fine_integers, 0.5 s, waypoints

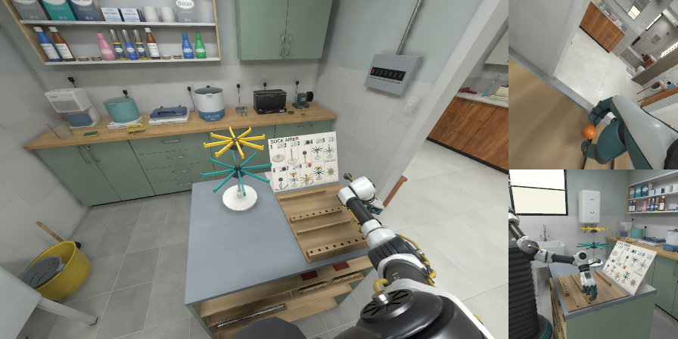R 322 -744 36, 0 0 -100, -20 -98 0, 40, tips 15 19 124, 24 74 125, 7 74 126, -10 41 66, -22 39 59. Base. Camera 69 -44 692, 72 -34 -60, -43 -90 0
32229,-74448,3643,31227,-3234,-20,3990,1504,1923,12435,2373,7421,12536,672,7405,12564,-987,4051,6579,-2167,3932,5918,0,0,0

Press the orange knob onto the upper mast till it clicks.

32230,-74471,3664,31227,-3240,-23,2150,1519,2790,12434,2373,6439,12536,670,6227,12567,-991,4063,6509,-2107,3886,5851,0,3,4
